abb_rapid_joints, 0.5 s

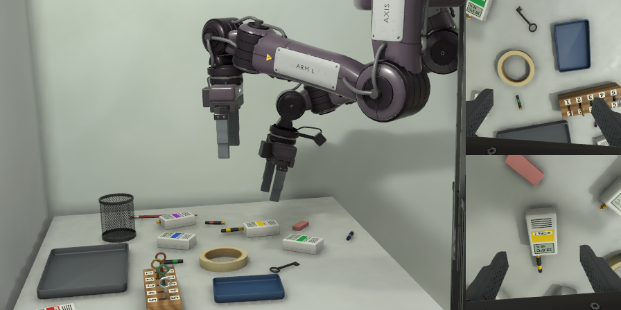R joints -28 -3 12 103 -21 -59 -12, 329 -246 102, 24 9 -97, -34 94 0, 80. L joints -2 1 -33 109 -1 -106 33, 374 29 268, 0 0 -100, 0 100 0, 110. Torso joints 945. Base. Camera 146 1340 535, 16 -96 -21, -99 -16 -4
T_ROB_R: MoveAbsJ [-28.5,-3.3,12.3,102.6,-21.2,-59.4,-12.4], vmax, fine, tool0;
T_ROB_R: g_MoveTo 80.0;
T_ROB_L: MoveAbsJ [-1.8,1.0,-32.7,108.5,-0.5,-106.5,33.2], vmax, fine, tool0;
T_ROB_L: g_MoveTo 110.0;
Set_torso [945.0];
Set_base [0.0,0.0,0.0];

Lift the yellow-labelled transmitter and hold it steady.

T_ROB_R: MoveAbsJ [-17.0,-0.1,6.9,82.6,-14.4,-50.8,-14.0], vmax, fine, tool0;
T_ROB_L: MoveAbsJ [-1.9,1.1,-32.7,108.7,-0.5,-106.5,33.2], vmax, fine, tool0;
Set_base [0.0,-0.1,0.0];
